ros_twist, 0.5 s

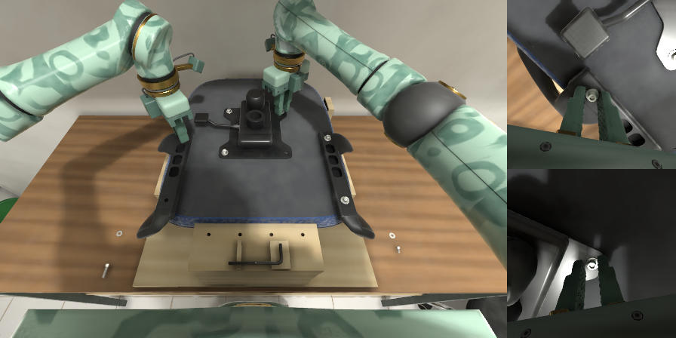R 602 -77 1016, -1 0 -100, 63 -78 0, 16. L 486 172 1033, -1 0 -100, -80 -59 1, 17. Base. Head 0 54. Camera 131 1 1387, 58 0 -81, 0 -100 0

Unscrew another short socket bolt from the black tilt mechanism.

right_twist: {linear: {x: 0.001, y: 0.001, z: 0.001}, angular: {x: 0.00, y: 0.00, z: -2.10}}
right_gripper: {position: 0.016}
left_twist: {linear: {x: 0.000, y: 0.001, z: 0.001}, angular: {x: -0.02, y: 0.00, z: -2.09}}
left_gripper: {position: 0.017}
cmd_vel: {linear: {x: 0.000, y: 0.000}, angular: {z: 0.000}}
head: {pan: 0.00, tilt: 0.00}
